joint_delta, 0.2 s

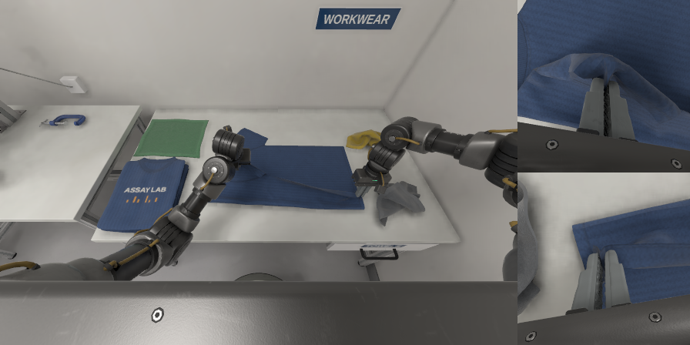R joints 75 47 -102 83 -72 -3 127, 481 -401 836, -13 0 -99, 0 100 0, 5. L joints 27 1 -35 99 16 -103 19, 570 84 911, 38 0 -93, -1 -100 0, 3. Torso joints 811. Base. Head 0 55. Camera 121 0 1496, 57 0 -82, 0 -100 0

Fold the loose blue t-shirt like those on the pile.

R492524505550499483523502 L486515479539502481521497 B515500500 E500500
